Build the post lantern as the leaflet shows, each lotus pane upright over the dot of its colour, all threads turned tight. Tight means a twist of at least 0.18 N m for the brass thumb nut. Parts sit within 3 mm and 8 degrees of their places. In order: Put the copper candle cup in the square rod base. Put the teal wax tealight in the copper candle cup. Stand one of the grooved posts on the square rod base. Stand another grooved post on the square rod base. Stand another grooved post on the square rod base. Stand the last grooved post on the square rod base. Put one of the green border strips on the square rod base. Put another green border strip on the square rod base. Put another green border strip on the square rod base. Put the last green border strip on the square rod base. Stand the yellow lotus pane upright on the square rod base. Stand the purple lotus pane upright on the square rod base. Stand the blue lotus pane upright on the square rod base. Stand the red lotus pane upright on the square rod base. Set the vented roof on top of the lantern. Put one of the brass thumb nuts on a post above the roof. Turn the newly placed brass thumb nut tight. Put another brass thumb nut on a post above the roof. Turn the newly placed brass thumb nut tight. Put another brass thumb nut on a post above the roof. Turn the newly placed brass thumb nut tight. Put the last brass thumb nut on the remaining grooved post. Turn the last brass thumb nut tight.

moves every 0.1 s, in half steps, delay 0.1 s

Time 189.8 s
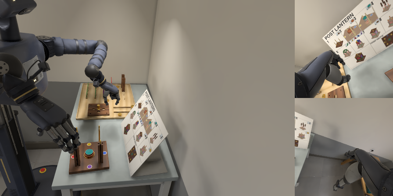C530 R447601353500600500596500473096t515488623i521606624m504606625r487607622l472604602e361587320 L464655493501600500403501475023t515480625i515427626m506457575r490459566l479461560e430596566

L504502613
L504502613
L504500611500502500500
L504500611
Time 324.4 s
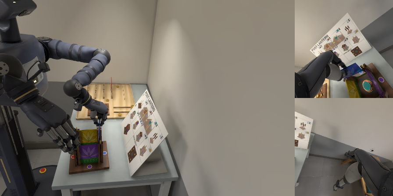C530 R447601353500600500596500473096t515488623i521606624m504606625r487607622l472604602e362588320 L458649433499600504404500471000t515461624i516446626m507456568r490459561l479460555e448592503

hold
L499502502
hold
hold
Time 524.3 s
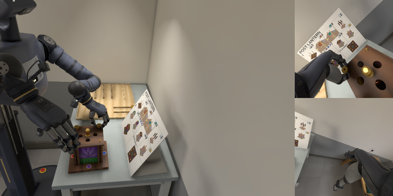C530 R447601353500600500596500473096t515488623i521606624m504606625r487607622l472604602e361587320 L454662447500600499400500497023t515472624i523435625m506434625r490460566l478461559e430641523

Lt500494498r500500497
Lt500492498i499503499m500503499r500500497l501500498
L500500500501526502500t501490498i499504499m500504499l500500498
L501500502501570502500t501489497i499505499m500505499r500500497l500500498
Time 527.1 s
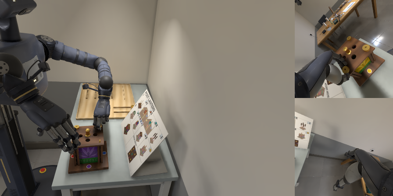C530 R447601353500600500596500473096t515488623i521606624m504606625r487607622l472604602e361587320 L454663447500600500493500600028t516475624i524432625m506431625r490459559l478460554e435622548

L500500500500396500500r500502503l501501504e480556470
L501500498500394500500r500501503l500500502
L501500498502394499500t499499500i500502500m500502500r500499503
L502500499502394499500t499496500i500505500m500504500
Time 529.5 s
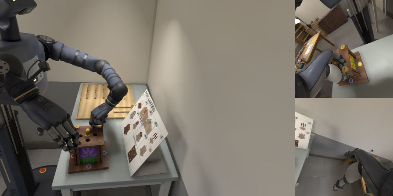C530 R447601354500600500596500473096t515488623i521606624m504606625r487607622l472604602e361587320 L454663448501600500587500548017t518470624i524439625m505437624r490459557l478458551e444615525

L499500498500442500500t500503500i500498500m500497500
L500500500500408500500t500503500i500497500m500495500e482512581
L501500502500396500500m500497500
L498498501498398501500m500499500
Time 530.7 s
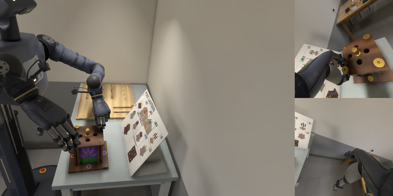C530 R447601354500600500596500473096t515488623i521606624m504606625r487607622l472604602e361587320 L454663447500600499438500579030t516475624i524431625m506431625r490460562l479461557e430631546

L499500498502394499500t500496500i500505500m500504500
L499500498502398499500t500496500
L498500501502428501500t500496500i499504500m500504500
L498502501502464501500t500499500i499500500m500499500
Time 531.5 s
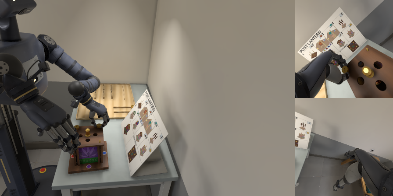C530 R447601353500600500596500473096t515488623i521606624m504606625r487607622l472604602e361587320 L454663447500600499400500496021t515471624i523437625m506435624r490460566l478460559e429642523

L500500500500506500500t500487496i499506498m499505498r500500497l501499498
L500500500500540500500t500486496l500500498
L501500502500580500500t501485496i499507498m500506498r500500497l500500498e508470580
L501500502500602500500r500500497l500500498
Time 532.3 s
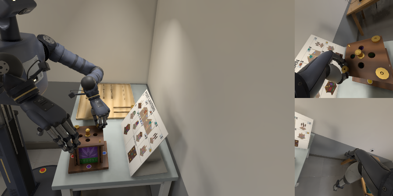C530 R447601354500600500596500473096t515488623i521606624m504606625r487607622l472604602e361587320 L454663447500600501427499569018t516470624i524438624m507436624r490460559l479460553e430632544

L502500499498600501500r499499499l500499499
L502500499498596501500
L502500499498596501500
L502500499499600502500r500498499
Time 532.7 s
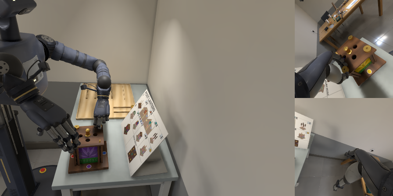C530 R447601353500600500596500473096t515488623i521606624m504606625r487607622l472604602e361587320 L454663448501600501503499600018t516470624i523438624m507437624r490458557l478458551e435623547

L501500498501604502500
L501500498500606500500
L499500496500606500500e532468409
L499500496501586502500t500493498i499503499m500503499
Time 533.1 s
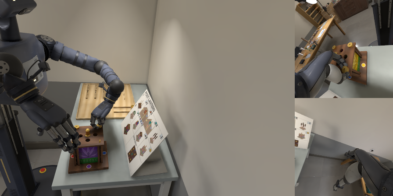C530 R447601353500600500596500473096t515488623i521606624m504606625r487607622l472604602e361587320 L454663448501600500571500571018t516470624i524438625m507437624r490457556l478458551e441620533

L499500496501550502500t500499500i500499500m500499500
L499500496500498500500t499501500i500499500m500498500
L498500499500442500500t499502500i500498500m500497500
L498500501500408500500t499502500i500497500m500497500e480514584
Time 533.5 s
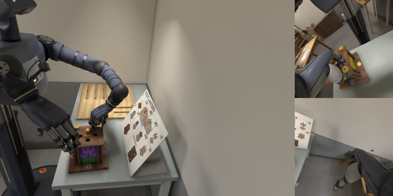C530 R447601353500600500596500473096t515488623i521606624m504606625r487607622l472604602e361587320 L455663447500600500591500541021t517472624i524436625m507436624r490457556l478458551e443616524

L499500502500396500500
L499500502498396501500
L498500501498400501500t499502500i500498500m500499501r500501502l501502502
L498500499498402501500m500498501r500503504l500501503e469526547
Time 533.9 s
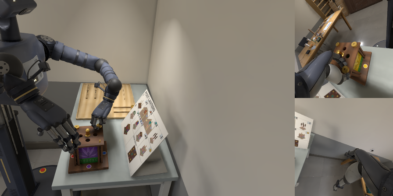C530 R447601353500600500596500473096t515488623i521606624m504606625r487607622l472604602e361587320 L455663447501600500540500592025t516474624i524433625m507433624r490457556l478458551e438619541

L498500499498402501500r500502507l501502506e458566521
L500500500500400500500i500499500r500501504l500500504e459572502
L501500502500396500500l500500502
L500500500500394500500r500500502l500500502
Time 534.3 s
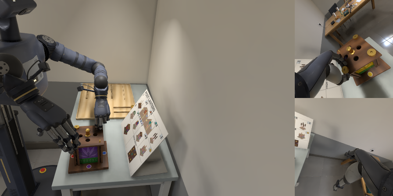C530 R447601353500600500596500473096t515488623i521606624m504606625r487607622l472604602e361587320 L454663447500600500468500595029t516475624i524432625m507431625r490459562l479460556e431629547

L499500498502394499500
L501500498502394499500t500496500i500503500m500505500r500501504l501501503
L501500498502394499500
L500502500502404499500t500496500m500505500
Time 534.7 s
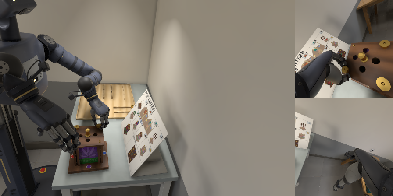C530 R447601353500600500596500473096t515488623i521606624m504606625r487607622l472604602e361587320 L454663447499600499410500544028t515475624i524432625m507432625r490459564l478461559e428639536

L498500501504438499500t500501500i500503501m500503500
L498500501504484499500i500503501m499500500
L499502502502544501500t500499500i500499500m500501499e509482541
L499502502502588501500t500492498i500501499m500505498r500500499l500500499
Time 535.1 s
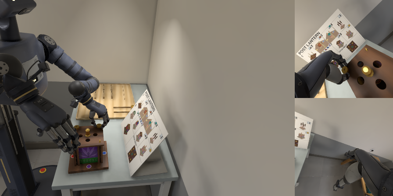C530 R447601353500600500596500473096t515488623i521606624m504606625r487607622l472604602e361587320 L455663447501600499400501501023t515473624i524436626m507435626r490460566l479461560e427644523

L499500504500604500500t501485496i499504498m500508497r500500497l500500497
L499500502500606500500t501483495i499507498m499509497l501500497
L501498502500606500500r500500497
L502498501498606501500t499486496r500500497l501499497
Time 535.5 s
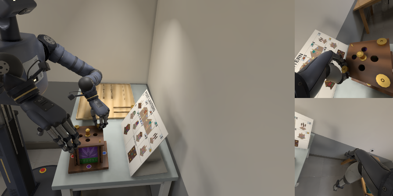C530 R447601354500600500596500473096t515488623i521606624m504606625r487607622l472604602e361587320 L454663447500600501425499566018t517469624i523437625m506437625r490460564l479461557e429636541

L502498499498602501500m500509497e522444529
L502498499498598501500t498486496r500500497
L502498501498600501500r500500497l500500498
L502498499498602501500
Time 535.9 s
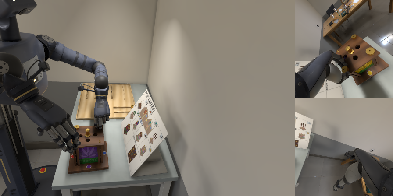C530 R447601353500600500596500473096t515488623i521606624m504606625r487607622l472604602e361587320 L454663447500600501481499598017t517470624i523438624m506437625r490460561l479460555e433626547

L501498498498604501500r500499497l500500498
L501498498498606501500
L501498498500608500500e535470412
L501498496500604500500t498488496i500503499m500507497l500499499
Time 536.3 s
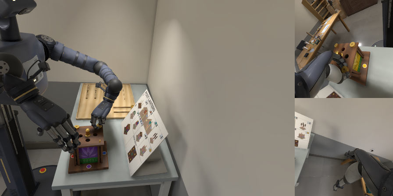C530 R447601353500600500596500473096t515488623i521606624m504606625r487607622l472604602e361587320 L454663448501600500554500584017t517470624i523438624m506437625r490460558l479460553e439622535

L501498496501574502500t499495499i500501500m500503499l500499500
L501498496501532502500t500501500i500499500m500499500r500500501l500500501
L499498498500474500500t499502500i500498500m500498500l500501501e499498521
L499498498500424500500t498503500i500497500m500497500
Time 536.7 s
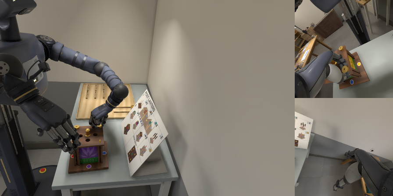C530 R447601353500600500596500473096t515488623i521606624m504606625r487607622l472604602e361587320 L455663448500600500593500538019t519471624i524437625m506437625r490459557l479459552e443618522

L498500501500400500500t499503500i500497500m500496500
L499500502498396501500
L499498502498396501500t499502500m500497500r500500502l501500502
L498500501500398500500i500498500m500498500r500502503l500500502
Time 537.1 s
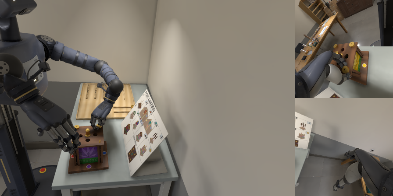C530 R447601353500600500596500473096t515488623i521606624m504606625r487607622l472604602e361587320 L455663447500600500550500586026t517474624i524434625m506433625r490459558l478460553e439621538

L498500499500402500500t498501500r500501506l500499504e466536538
L499500498498404501500i500498501l500500503
L500500500498400501500l500500503e473546501
L500500500500396500500r500500502
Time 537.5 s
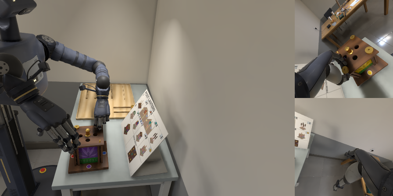C530 R447601353500600500596500473096t515488623i521606624m504606625r487607622l472604602e361587320 L454663447500600500479500598029t516475624i524431625m506431625r491461563l478460556e432627548

L499500498500394500500r500500502l500500502
L501500498502394499500i500502500m500501500r500499502l501501502
L502500499502394499500t500495500i500505500m500505500
L500500500502394499500i500506500
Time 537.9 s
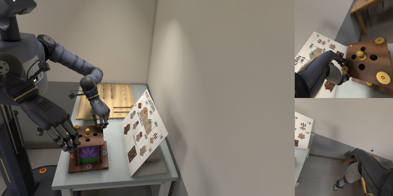C530 R447601353500600500596500473096t515488623i521606624m504606625r487607622l472604602e361587320 L454663447499600499422500562030t515476624i524431626m506431625r491461566l478460559e429636539

L498502501502416499500m500505500
L498500501504454499500t500499500m500500499
L499502502504482501500t500494498i499503498m500503498r499500498l500500499
Lt501488496i499506497m500506497r500500497l500500497
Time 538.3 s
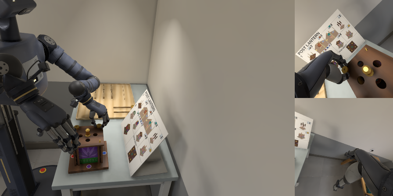C530 R447601353500600500596500473096t515488623i521606624m504606625r487607622l472604602e361587320 L454663447501600499400501499021t515472624i524437626m506435626r491460567l479461560e428643524

Lt501485495i499507497m500508497
Lr500500497l501500497
Li499507498r500500497l501499497
L500498500500526500500t501489497i499506499m499506498e508486529
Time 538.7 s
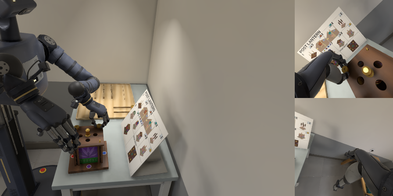C530 R447601353500600500596500473096t515488623i521606624m504606625r487607622l472604602e361587320 L454663447500600500400500497018t516469623i524438624m507436624r490460563l479461557e428643523

L500500500500570500500t500492498i499504499m499505499r500500497l500500498
L501500502500598500500r500500497l500500498
L501500502500606500500t499490497i499504499l500500498
L501500502498606501500t499488497i499505499m500506498r500499497l500499498
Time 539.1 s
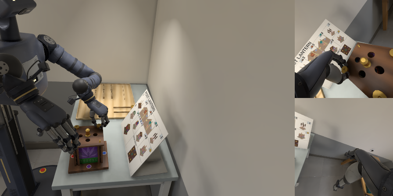C530 R447601353500600500596500473096t515488623i521606624m504606625r487607622l472604602e361587320 L454663447500600500408500539017t517470624i524439625m506437625r491460560l479460554e429638534

L501500502498606501500t499486496i499506498
L501500502498604501500l500499499e517444541
L500500500498600501500t498485496i499507498m500508497r499499499l500499499e533424523
L502500499499596502500e538422503
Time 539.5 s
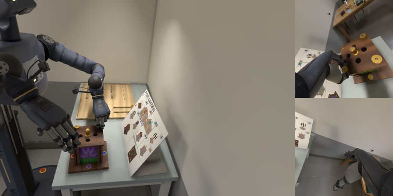C530 R447601353500600500596500473096t515488623i521606624m504606625r487607622l472604602e361587320 L454663447501600501463499593017t517469624i523439625m506437625r491459557l479459552e431628547

L504500501499594502500
L504500499498594501500r500498499
L504500499498598501500
L503500497500604500500
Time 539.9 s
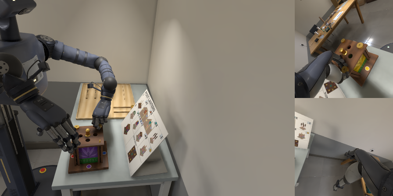C530 R447601353500600500596500473096t515488623i521606624m504606625r487607622l472604602e361587320 L454663448500600500532500595017t517469624i523439625m506437625r490458556l478459551e438618543

L501500498500608500500
L501500496501598502500t498490497i499505499m500505498e524480409
L501500496501566502500t499497500i500501500m500501500
L499500496500522500500t500501500i500499500m500499500
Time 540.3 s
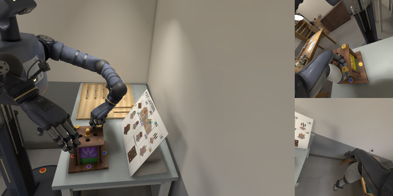C530 R447601353500600500596500473096t515488623i521606624m504606625r487607622l472604602e361587320 L454663448500600500588500547017t517469624i524439625m506437625r490457556l478459551e444615526

L499500498500462500500t499502500i500498500m500497500
L499500498500416500500t499503500i500497500m500496500
L500500500500398500500t499503500i500496500e476512591
L499500502498396501500
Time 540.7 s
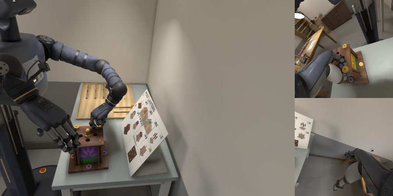C530 R447601353500600500596500473096t515488623i521606624m504606625r487607622l472604602e361587320 L455663447500600500577500564023t517473624i524436625m506434625r490457556l478459551e442617531

L498500501498402501500m500499500r500500501
L498500499498406501500t499501500i500498500m500499500r500501502l501502503
L498500499498408501500i500498500r500502506l500502505e471528539
L498500499500406500500m501499500r500501504l500501504e460570514
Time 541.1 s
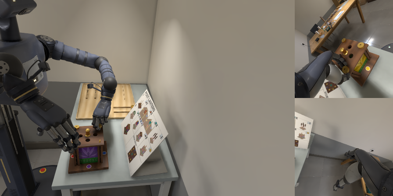C530 R447601353500600500596500473096t515488623i521606624m504606625r487607622l472604602e361587320 L455663447500600500513500599027t517475625i524433625m506432625r490457557l479459552e437617546

L500500500500402500500t499501500r500502506l500501502e466574494
L500500500500400500500r500501505l500500502
L500500500500398500500r500502503
L500500500502394499500r500500502
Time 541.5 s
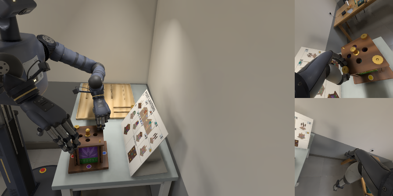C530 R447601353500600500596500473096t515488623i521606624m504606625r487607622l472604602e361587320 L454663447500600499445500583029t516476625i524431625m507431625r490460564l478461556e431630546

L502500499502394499500t500495500i500505500m500504500l501500503
L499500498502394499500
L498502501502414499500t500495500i500505500m500504500
L498500501502450499500t500498500i500501500m499500500
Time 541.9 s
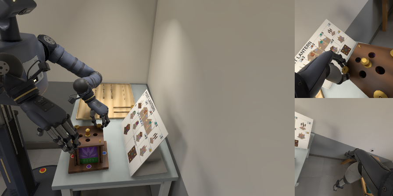C530 R447601353500600500596500473096t515488623i521606624m504606625r487607622l472604602e361587320 L455663447500600498402500520023t515473625i524435625m507434625r490460566l479461559e429640530

L501500502504502501500t500492498i499503499m499503499r500500499l500500499
L501502502502558501500t501486496i499506498m500506498r500500497l500500497e510474555
L501502502502594499500t501491498i499504499m500504499
L501500504500606500500t500491497m500504498r500500497l501500497
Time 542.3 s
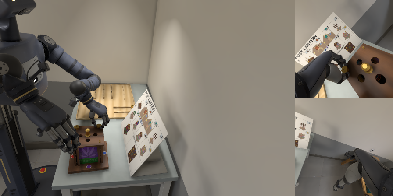C530 R447601353500600500596500473096t515488623i521606624m504606625r487607622l472604602e361587320 L454663447500600499402500518019t516470624i523438625m506435625r490460565l479461558e430640529

L501500504500608500500t498489497i500503499m500504498r500500497l501499498
L501500502500606500500t497488496i500504499m500505498l501499498
L502500501498604501500t497487496i499505498m500506498r500500497l500500498
L504500501498598501500t498486496m500507498l500500498e522444521
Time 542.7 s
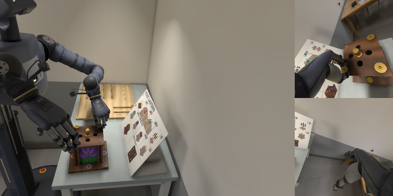C530 R447601353500600500596500473096t515488623i521606624m504606625r487607622l472604602e361587320 L454663447500600501444499583017t517469624i524438625m506436624r490460561l479460555e431630546

L504500501498594501500r500500497l500500498
L504498499498594501500t497486496l500499498
L503498497498598501500
L503500497500602500500r499499499l500499499
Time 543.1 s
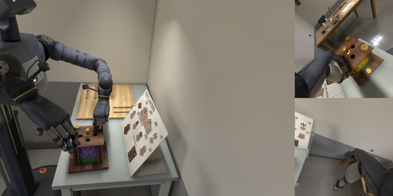C530 R447601353500600500596500473096t515488623i521606624m504606625r487607622l472604602e361587320 L454663448500600500512500599017t517469624i523438624m506436625r491460558l479460553e436621546

L503500497500606500500
L503498495499608502500e530478410
L501498496499602502500t497490497i500504499m500505498r500499499
L501498496500570500500t499497499i500501500m500502500r501500500e516478436
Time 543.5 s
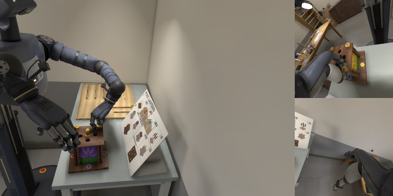C530 R447601354500600500596500473096t515488623i521606624m504606625r487607622l472604602e361587320 L454663448501600500571499571016t517468624i523438624m506436625r490459557l479459552e442618531

L498498494500526500500t500501500i500499500m500499500
L499498496500468500500t499502500i499498500m500498500r500501500
L499500498501422502500t499503500i499497500m500496500e485512568
L500500500501400502500t499502500i500497500
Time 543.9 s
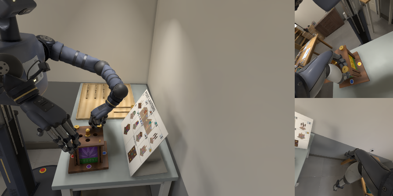C530 R447601353500600500596500473096t515488623i521606624m504606625r487607622l472604602e361587320 L455663447501600500588500547021t518471624i523436625m506435625r491459557l479459552e443617526

L498500501500396500500m500498500
L498500501498400501500
L498498501498404501500t500501500r500500501l500500501
L496500499498406501500t499502500i500499500m500499500r500500503l500500503e472524542
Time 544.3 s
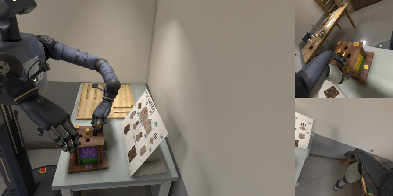C530 R447601353500600500596500473096t515488623i521606624m504606625r487607622l472604602e361587320 L455663447500600500532500595026t517473624i523433625m506432625r490460557l479459552e438619543

L498500499500406500500t498502500i500498500r500501504l500501503e461566516
L500500500500402500500r500500506l501503504e461578494
L500500500500398500500l501502503
L500500500500394500500i500499501r500499503l501501503
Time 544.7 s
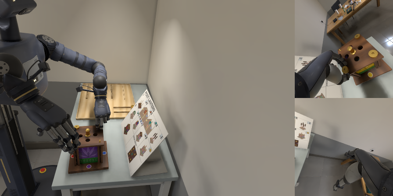C530 R447601353500600500596500473096t515488623i521606624m504606625r487607622l472604602e361587320 L454663447499600500462500593029t516475624i523432625m506431625r490461561l479460555e431629547

L499500498502394499500r500500502l500500502
L501500498502394499500t500495500i500504500m500505500r500500502l500500503
L499500498502394499500i500506500l500500502
L498502501502414499500t500495500i500506500
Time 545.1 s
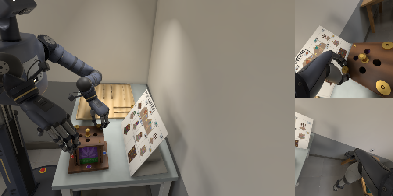C530 R447601353500600500596500473096t515488623i521606624m504606625r487607622l472604602e361587320 L455663447500600498408500539028t515474624i523432626m506432625r490460565l479461558e429639535

L498502501504450501500t500498500i500500499m500499500
L499502502504478501500t501493498i500501499m500503499r500500499l500500499
Lt502487496i499504498m500506497r500500497l500500497
Lt502484495i499507498m500507497l501500497
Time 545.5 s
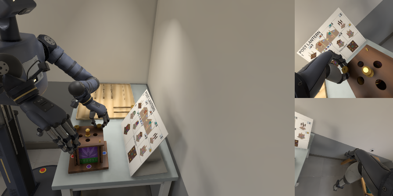C530 R447601353500600500596500473096t515488623i521606624m504606625r487607622l472604602e361587320 L454663447500600499400500497021t515471625i523435625m506435625r490460566l479461559e427644523

Lt501484495i499508498m499507497r500500497
L502500499m499507498r500500497l501499497
L502500499500522500500t501488497i499506499m500505499e508488525
L502500499500562500500t501490497i499505499m500504499r500500497
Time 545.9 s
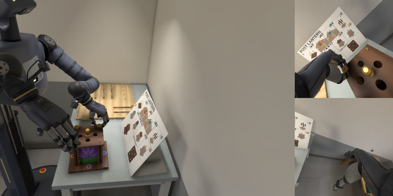C530 R447601353500600500596500473096t515488623i521606624m504606625r487607622l472604602e361587320 L454663447500600500400500496018t515469624i523436625m506437624r491460562l479461556e427644522

L501500502500592500500t501491497i499504499m500503499r500500497l500500498
L501500502500600500500t501491498i500503499m500502499l500500498
L500500500500602500500t500492498r499499498l500500498
L500500500498602501500t499493498l500499498
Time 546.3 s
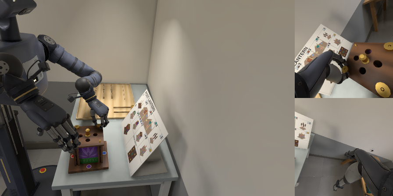C530 R447601353500600500596500473096t515488623i521606624m504606625r487607622l472604602e361587320 L454663447500600500410500544018t516470624i523436625m506437625r491460559l479460553e429638538

L500500500498600501500m501501500l500499499
L500500500498598501500t498494499r500499499
L499500498499598502500i499503500r500498499l500499500
L499500498499596502500
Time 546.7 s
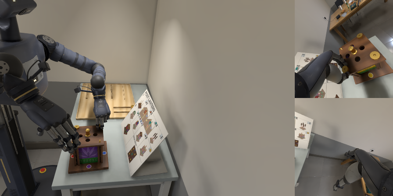C530 R447601353500600500596500473096t515488623i521606624m504606625r487607622l472604602e361587320 L454663448501600501464499593018t516470624i524436625m506436625r490459557l479459552e431628547

L502498499498582501500t499497499i500501500m500502499
L503498497498546501500t499499500i500500499m499500500r500501500l500501500
L503498497498514501500t498501500i501498500m500499500
Lt497502500i500497500m500497500
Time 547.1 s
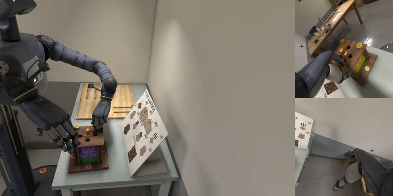C530 R447601353500600500596500473096t515488623i521606624m504606625r487607622l472604602e361587320 L454663448500600500526500597019t519470624i523437625m507436625r490458557l478458551e436624543

L502500499t497503499i500495500m500495500
Li500497500
Lt499502499
hold
